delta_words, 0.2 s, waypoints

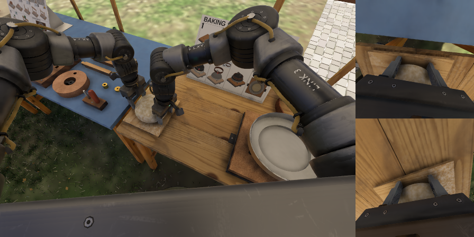R -56 579 374, -4 100 3, -55 0 -84, 67. L -188 578 459, 4 100 -3, 55 0 84, 67. Base. Camera 607, 0 85 53, 100 0 0

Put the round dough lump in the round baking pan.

R left 8 up 1 away 5 tipleft 1 close 8 L right 10 near 6 tipnear 1 tipright 1 close 7 B500500500
